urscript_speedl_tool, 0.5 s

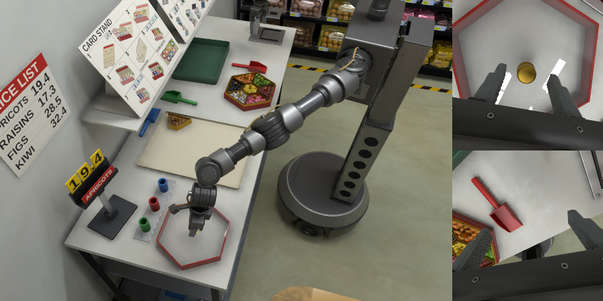R 163 983 1631, 0 100 0, 56 0 83, 110. L -124 1106 554, -24 97 0, 1 0 100, 60. Base. Camera 1186, 0 78 63, 100 1 0

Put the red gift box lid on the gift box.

speedl(in_tool([0.000, 0.000, 0.000, 0.00, 0.00, 0.00]), a=5) # right
rq_move(0) # right
speedl(in_tool([-0.009, -0.004, 0.037, 0.00, 0.00, 0.00]), a=5) # left
rq_move(116) # left
set_base([0.000, 0.000, 0.000])
